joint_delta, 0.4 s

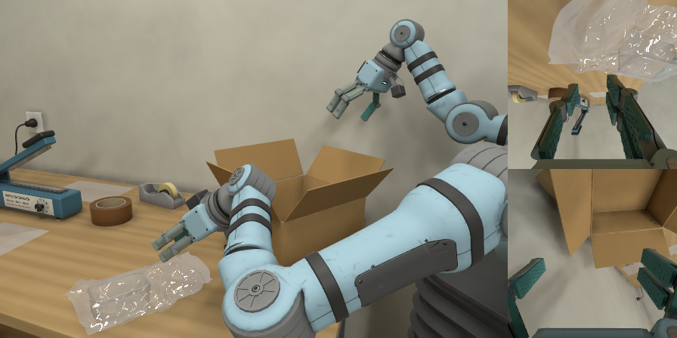R joints 89 -21 56 6 -113 13, 567 17 311, 44 29 -85, -25 95 19, 120. L joints 8 65 117 28 -80 57, 449 506 105, 63 45 -64, -57 82 1, 40. Torso joints 237. Camera -225 635 449, 88 -39 -28, -41 -91 1

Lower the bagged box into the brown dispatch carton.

R500499500500500500500 L735368340440323377534
